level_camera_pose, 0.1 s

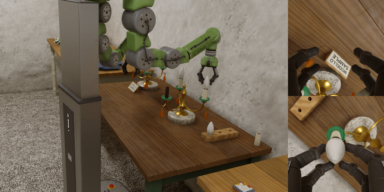R 379 466 1558, 0 100 0, -96 0 26, 29, tips 18 -23 146, 18 22 147, -18 12 143, -18 -11 144. L -63 562 1984, 0 100 0, -93 0 37, 63, tips 19 40 147, 18 -39 146, -18 -40 147, -18 40 146. Base. Camera 722, 2 34 94, 100 -5 0
R595617640500600500404500526029t500500500i500500500m500500500r500500500 L484640746500600500407500537063t500500500i500500500m500500500r500500500 B500500500

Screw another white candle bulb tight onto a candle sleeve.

R597617638500600500427500569014t500507498i500489497 L484641746500600500407500537064t500499500
